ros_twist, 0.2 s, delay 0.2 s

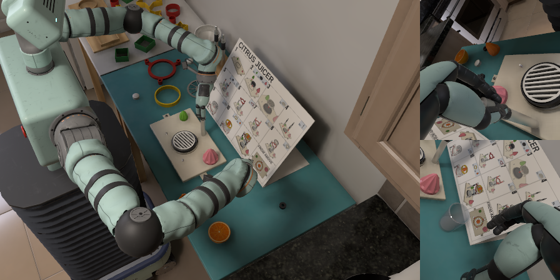R 392 -397 993, 0 1 -100, 76 65 0, 65, tips 12 0 104, 17 78 106, 4 78 105. L 433 -81 933, 0 1 -100, 56 83 1, 5, tips 19 -32 103, 18 -48 105, 4 -50 105. Base. Camera 33 -878 1999, 28 52 -81, 88 -48 -1

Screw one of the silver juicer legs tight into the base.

right_twist: {linear: {x: 0.000, y: 0.000, z: 0.000}, angular: {x: 0.00, y: 0.00, z: 0.00}}
right_gripper: {position: 0.065}
right_thumb: {thumb_x: 0.000, thumb_y: 0.000, thumb_z: 0.000}
right_index: {index_x: 0.000, index_y: 0.000, index_z: 0.000}
right_middle: {middle_x: 0.000, middle_y: 0.000, middle_z: 0.000}
left_twist: {linear: {x: -0.003, y: -0.001, z: -0.001}, angular: {x: -0.01, y: 0.02, z: -1.29}}
left_gripper: {position: 0.000}
left_thumb: {thumb_x: 0.029, thumb_y: 0.024, thumb_z: 0.011}
left_index: {index_x: -0.001, index_y: -0.021, index_z: 0.004}
left_middle: {middle_x: -0.003, middle_y: -0.005, middle_z: 0.002}
cmd_vel: {linear: {x: -0.001, y: 0.001}, angular: {z: 0.00}}
